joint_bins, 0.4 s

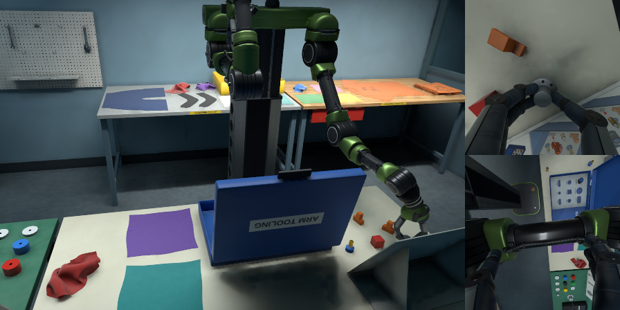R joints -1 80 128 -1 112 1, 264 -215 668, 0 0 -100, 100 0 0, 126, tips 0 -75 146, 12 74 147, -12 74 147. L joints 9 34 55 -32 -63 -125, 698 370 40, 0 0 -100, 57 82 0, 18, tips 0 20 145, 12 -14 146, -12 -15 146. Torso joints 658. Base. Camera 1546 -503 864, -87 21 -44, 21 98 3

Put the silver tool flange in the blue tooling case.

128 128 128 128 128 128 255 128 128 128 128 128 128 128 128 128 125 125 167 134 96 111 6 128 126 128 128 130 127 128 130 127 128 128 128 128
